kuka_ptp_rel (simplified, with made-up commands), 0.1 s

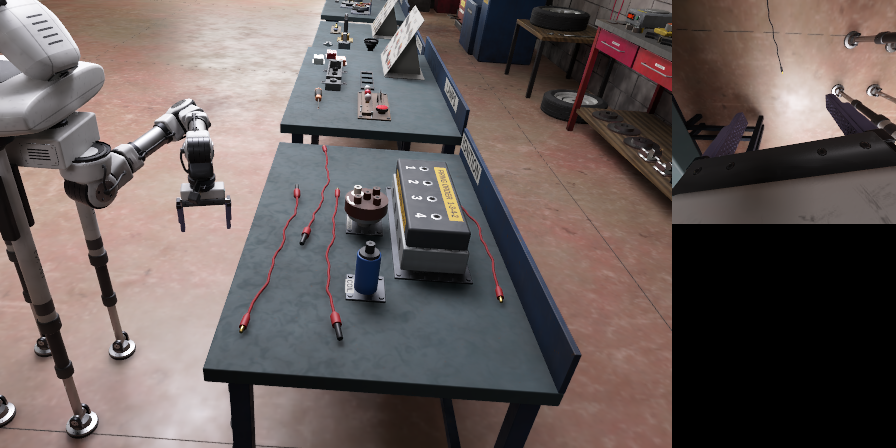R joints -63 105 69 133 -115 -94 2, 558 -40 745, 0 0 -100, -97 -26 0, 110. Torso joints 339. Base. Camera 915 -1201 1502, 0 85 -53, 100 4 6

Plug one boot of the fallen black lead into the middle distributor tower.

PTP_REL {A1 0.00, A2 -0.03, A3 0.12, A4 0.07, A5 0.11, A6 0.08, A7 -0.02}
SET_torso({t1 -6.8})
